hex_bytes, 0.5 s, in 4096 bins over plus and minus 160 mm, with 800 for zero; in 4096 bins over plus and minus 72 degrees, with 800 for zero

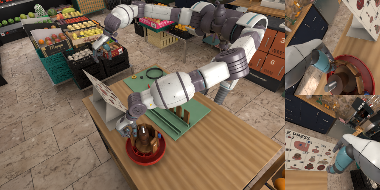R -333 604 1038, 0 100 0, -97 0 -24, 43, tips 21 14 154, 21 101 155, 8 54 93. L -142 797 538, 23 97 -8, 97 -23 0, 4, tips 22 -41 154, 24 -74 155, 9 -56 79. Base. Camera 1806, -7 68 73, 99 10 0

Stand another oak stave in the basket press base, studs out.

800800800800800800A398008008008008008008008008009499E446C82E7E2786E3F7FF8547F57F87A4800801828862800800800
